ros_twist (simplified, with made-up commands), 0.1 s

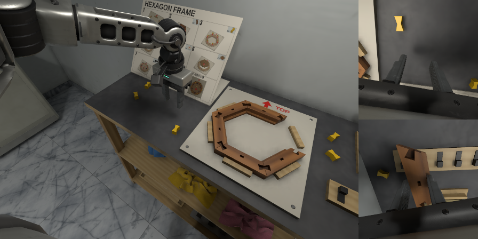R 298 -529 102, 0 -1 -100, 16 99 -1, 33. L 517 142 70, 0 -1 -100, 39 92 0, 46. Base. Camera 116 20 443, 65 16 -74, 25 -97 0

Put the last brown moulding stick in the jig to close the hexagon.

right_twist: {linear: {x: 0.061, y: 0.216, z: -0.002}, angular: {x: 0.01, y: 0.00, z: 0.23}}
right_gripper: {position: 0.023}
left_twist: {linear: {x: 0.070, y: 0.206, z: 0.001}, angular: {x: -0.03, y: 0.00, z: -0.69}}
left_gripper: {position: 0.046}
cmd_vel: {linear: {x: 0.000, y: 0.000}, angular: {z: 0.00}}
